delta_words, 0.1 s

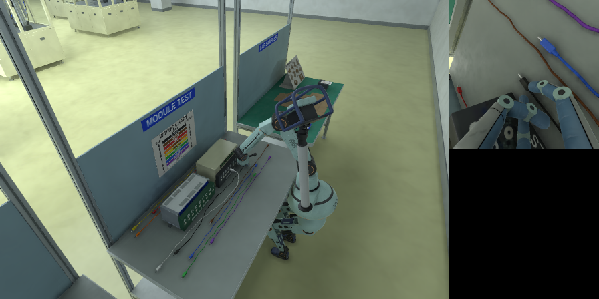R 139 1317 1550, 18 80 57, -23 60 -76, 26, tips 0 28 102, 16 8 146, -16 8 146. Base. Camera 1350, -1 61 79, 100 1 0

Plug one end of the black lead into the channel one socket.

R right 1 down 6 away 7 cw 1 close 1t500500500i500500500m500500500
